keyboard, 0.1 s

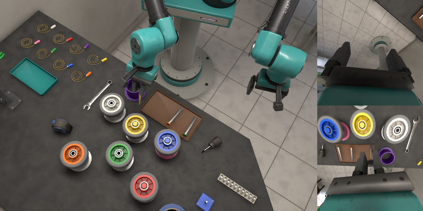R -60 825 453, -14 94 -31, -91 0 42, 17. L 382 834 444, 0 100 0, -97 0 26, 94. Camera 1032, 1 91 42, 100 -1 0

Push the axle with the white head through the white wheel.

R> a1 x2
